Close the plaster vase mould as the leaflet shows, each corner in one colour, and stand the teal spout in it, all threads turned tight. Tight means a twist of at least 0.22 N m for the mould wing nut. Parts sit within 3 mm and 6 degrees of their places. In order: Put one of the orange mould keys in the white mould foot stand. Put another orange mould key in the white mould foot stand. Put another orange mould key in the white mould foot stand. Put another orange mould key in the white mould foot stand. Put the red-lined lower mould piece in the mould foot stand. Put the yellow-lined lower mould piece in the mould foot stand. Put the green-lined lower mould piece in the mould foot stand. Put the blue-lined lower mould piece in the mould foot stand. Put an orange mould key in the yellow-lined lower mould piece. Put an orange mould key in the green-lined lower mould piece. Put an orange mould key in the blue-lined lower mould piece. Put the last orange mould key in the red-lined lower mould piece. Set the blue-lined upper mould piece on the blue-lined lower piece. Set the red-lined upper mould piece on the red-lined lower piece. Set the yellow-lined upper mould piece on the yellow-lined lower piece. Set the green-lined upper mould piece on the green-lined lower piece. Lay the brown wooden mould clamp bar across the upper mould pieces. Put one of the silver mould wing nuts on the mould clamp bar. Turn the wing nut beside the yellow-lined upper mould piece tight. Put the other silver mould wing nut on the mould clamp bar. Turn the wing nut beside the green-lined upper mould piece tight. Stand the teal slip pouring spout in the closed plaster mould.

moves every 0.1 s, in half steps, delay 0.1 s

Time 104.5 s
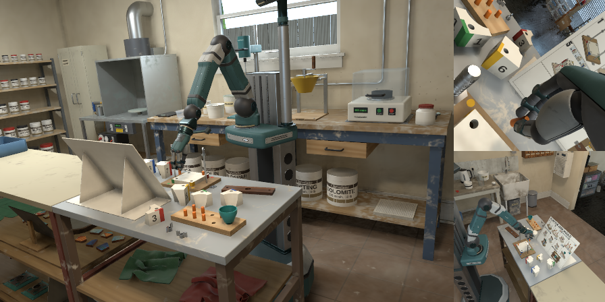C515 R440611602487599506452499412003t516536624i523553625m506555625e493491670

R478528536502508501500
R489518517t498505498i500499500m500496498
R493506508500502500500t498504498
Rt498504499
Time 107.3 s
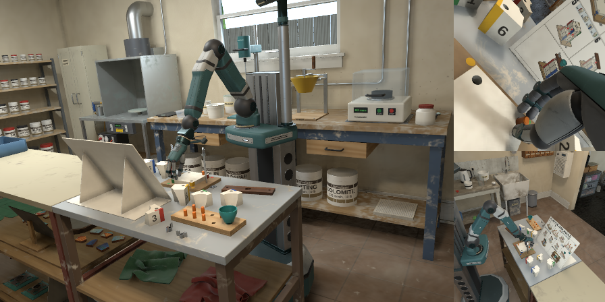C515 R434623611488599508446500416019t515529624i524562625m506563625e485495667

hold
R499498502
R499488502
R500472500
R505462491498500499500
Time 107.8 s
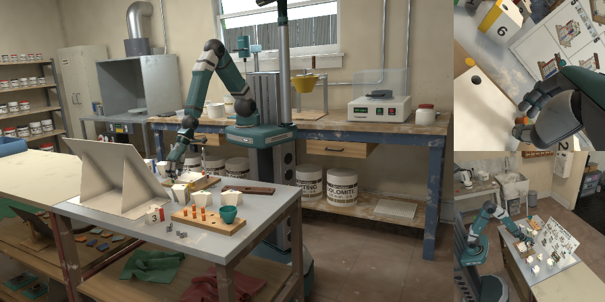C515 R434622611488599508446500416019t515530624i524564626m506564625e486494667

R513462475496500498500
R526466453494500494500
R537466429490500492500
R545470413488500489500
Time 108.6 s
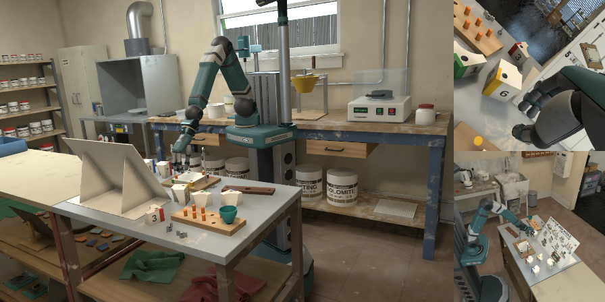C515 R447608586498600496445496417019t515530624i524564626m506564625e494493664

R553496403487504486500
R553498403487504486500
R554500402488506484500
R552504401488506484500
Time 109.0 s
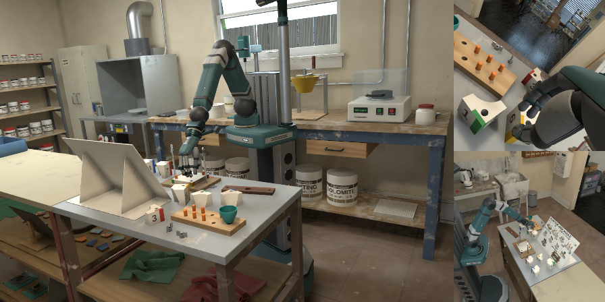C515 R457607567507599488442494418019t515530624i524564626m506564625e496497655

R551506403488506484500
R551510403488506484500
R550514404488508484500
R549522406491508484500
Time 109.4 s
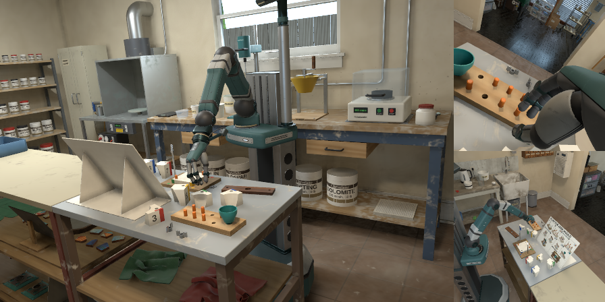C515 R470608543519596479438495422019t515530624i524564626m506564625e498506644

R549528406491508484500
R544532415490508485500
R537534429491506488500
R525530450494504490500
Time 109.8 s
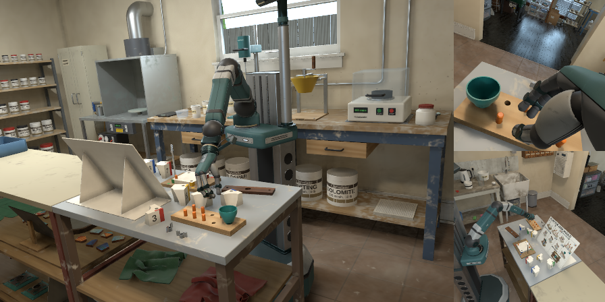C515 R480613522529591472433499426019t515530624i524564626m506564625e500518632

R512524474
R505514491496502498500
R501506498
hold
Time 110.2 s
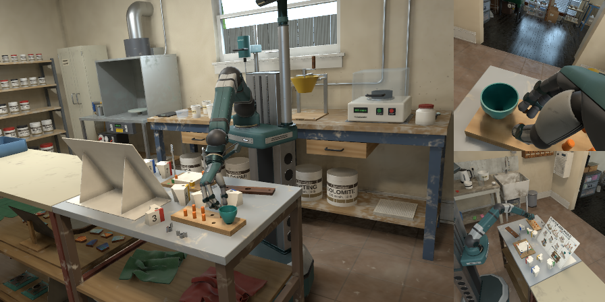C515 R484618515533589469431500427019t515530624i524564626m506564625e501526627

hold
hold
hold
R499512502
R499526502
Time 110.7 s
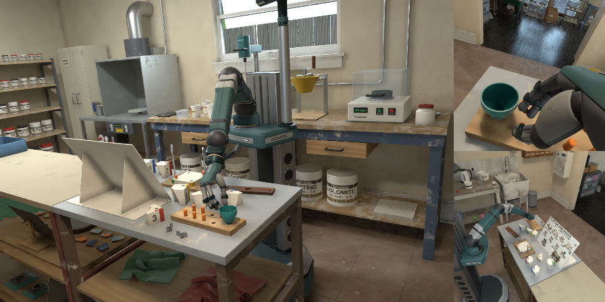C515 R484619515533589468431500428019t515530624i524564626m506564625e501526627

R499532502
R499528502
R499518502
hold
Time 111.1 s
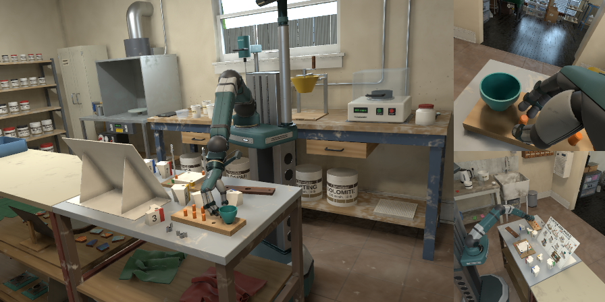C515 R484625515533589469431500428019t515530624i524564626m506564625e501529626

hold
R500498500t500505500i500494500m500495500
hold
Ri500494499m500495500
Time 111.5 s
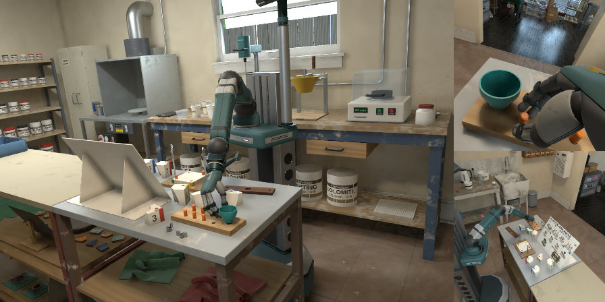C515 R484625515533589468431500428014t515532624i524561626m506562625e501529625

Rt500504500i500494499m500495500
Rt500504500i500495500m500495500
Rt500502500i500496500m500495500
Rt500502499i499500499m500499499
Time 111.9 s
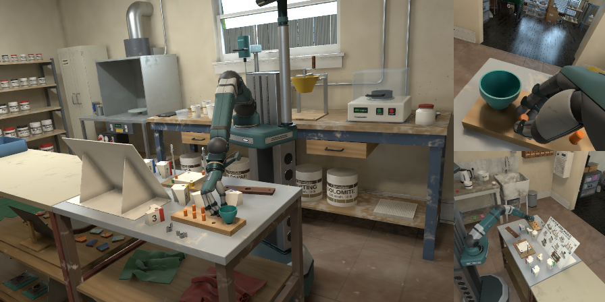C515 R484625515533589468431499428006t515535625i524555626m507557626e501529625

Rt501507498i499499499m500498498
Rt501509497i499499499m500497498
R500500500i499497499
Ri499496499m499496498
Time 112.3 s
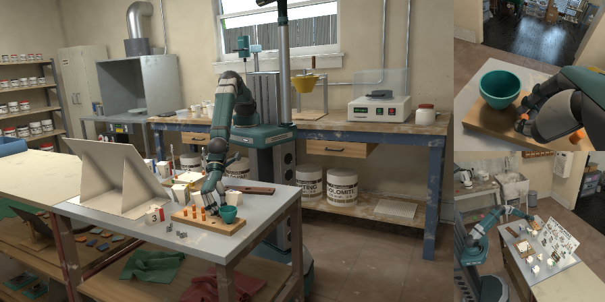C515 R484625515533589468431500428005t515537624i524556625m507557625e500529625

Rt500506498m499495498
hold
R500496500
R500482500
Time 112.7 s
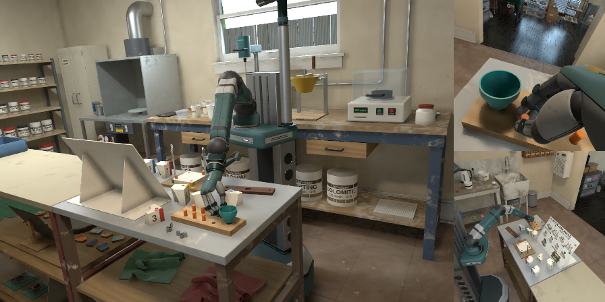C515 R484625515533589468431500428004t515537624i524555625m506557625e500529625

R499468502
R498468508
R493476517503502499500
R483478536503504499500
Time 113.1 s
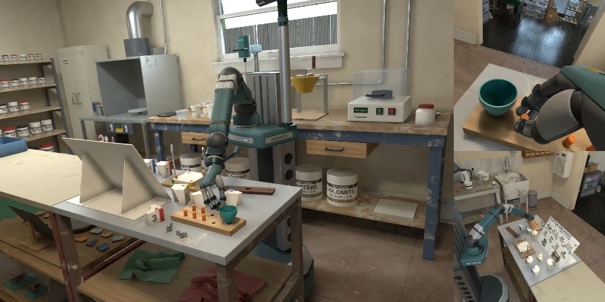C515 R484620516532589468431500428004t515536624i524555625m506556625e501526627

R470478559500506500500
R460476581500510500500
R456478592503512499500
R454480596503512499500
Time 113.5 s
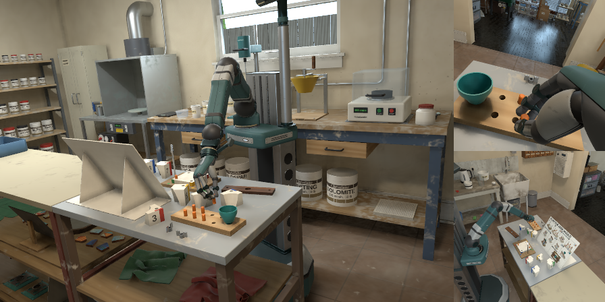C515 R477615530531589467427500432004t515536624i524555625m506556625e499516634

R453480598503512499500
R454482600503512499500
R454486600503514499500
R454490600503514499500
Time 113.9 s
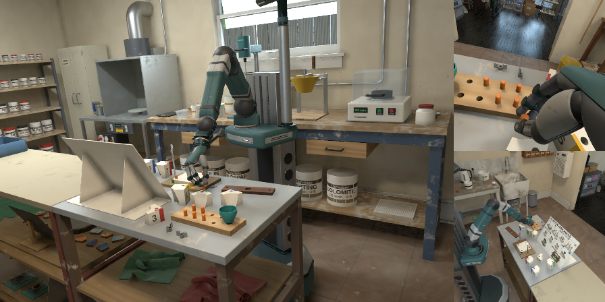C515 R467611552528589465420501440004t515537624i524555625m506556625e497504646

R454492600505516498500
R453496602504516497500
R455500603503518499500
R459504603503518499500
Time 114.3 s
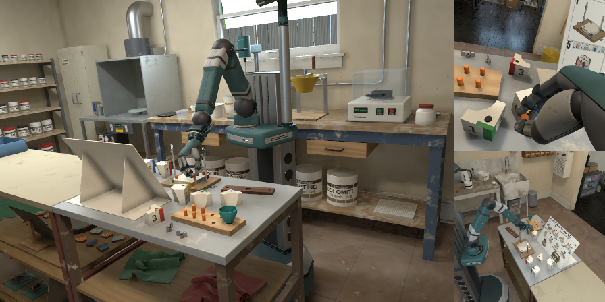C515 R457609574524590463414502450004t515537624i524555625m506556625e495496658

R464508603502518501500
R475514596499516502500
R489522583498512504500
R498528558498508504500
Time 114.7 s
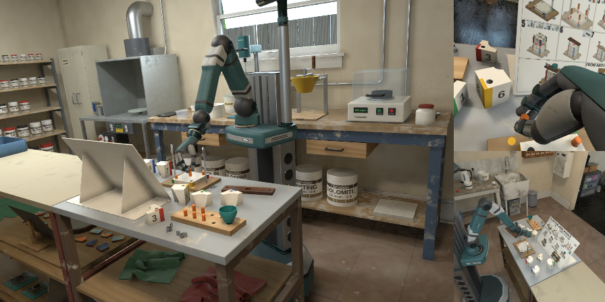C515 R452611592520590460408502460004t515537624i524555625m506556625e494491668

R501530532
R502522513499500502500
hold
R499500502500500500500
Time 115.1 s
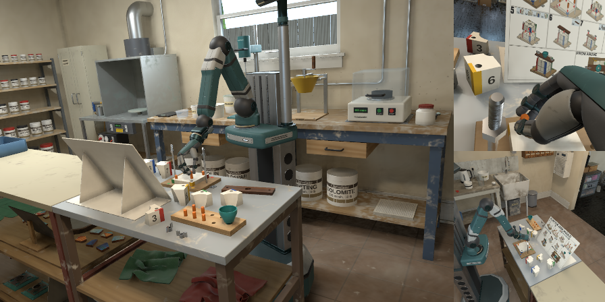C515 R452616601516589458407500463004t515537624i524555625m506556625e492492667

hold
Rt499506499m500497499
hold
R500502500500504496500
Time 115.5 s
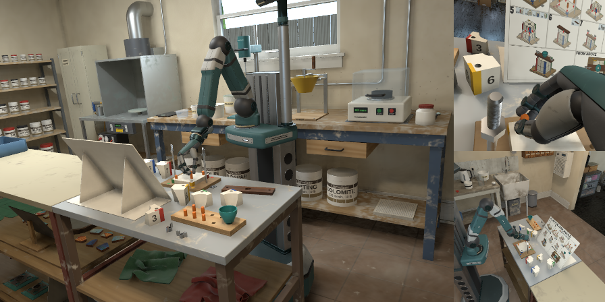C515 R452616601516589458407500463004t515536624i524555625m506557625e492492667

R498504499503510486500
R496504500506514481500
R496502500506514481500
R497504501505514482500
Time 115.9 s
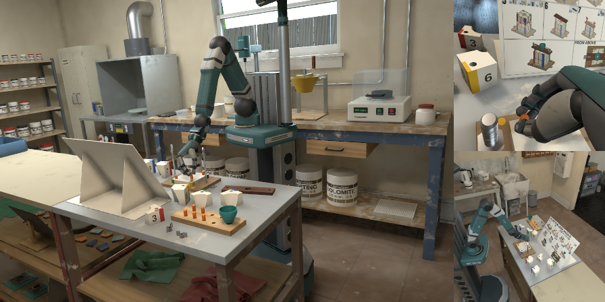C515 R451617601522589459405509469004t514536625i524555625m506557626e492492667

R498504499506514481500
R498506499506512485500
R497510501
R499514502
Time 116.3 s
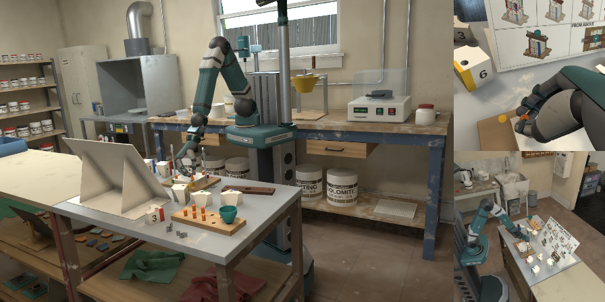C515 R451618600529587460405522479004t514536625i524555625m506557626e492492667

R500518500
R500520500
hold
hold
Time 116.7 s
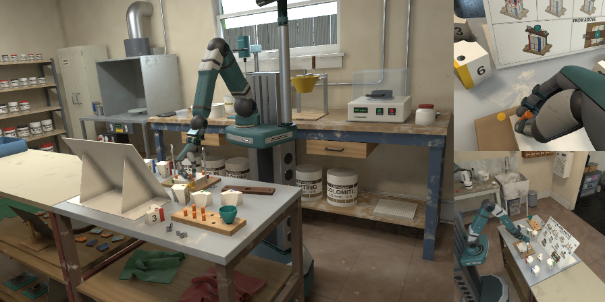C515 R451621601529587460405523480003t514537624i523554625m506556625e490494665

hold
R501492498
R501484498
R502488501
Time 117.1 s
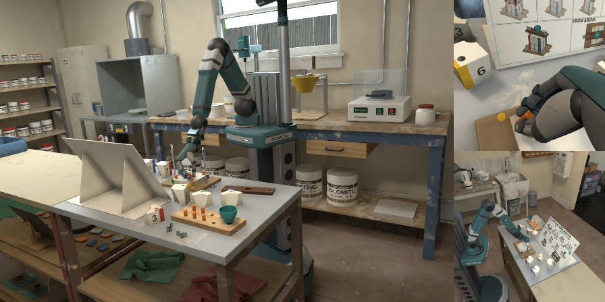C515 R451620600529587460405523480004t514537624i523554625m506557625e490494665

hold
R500500500
hold
R500498500
R500498500501496503500
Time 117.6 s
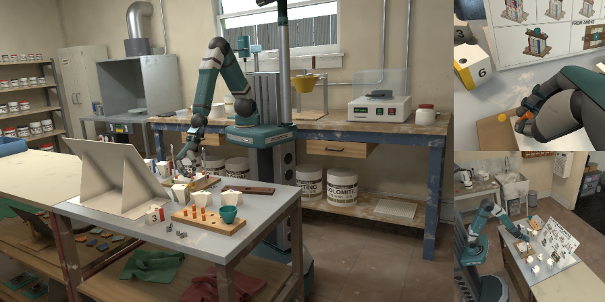C515 R451619601529587460405523480004t514537624i523554625m506557625e491493666

R498498499502492505500t501506497m500496498
R501498498502488508500
R501496498501486510500
R501496498504482514500
